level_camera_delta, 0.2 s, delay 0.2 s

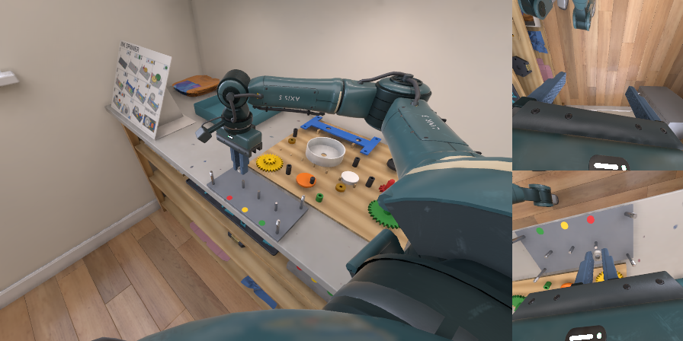R -41 372 429, 1 100 0, -75 0 66, 16. L -370 308 -31, 0 100 0, -81 0 -59, 110. Base. Head -36 42. Camera 458, 0 67 75, 100 0 0

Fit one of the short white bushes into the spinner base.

R503521498500500500484 B500500500
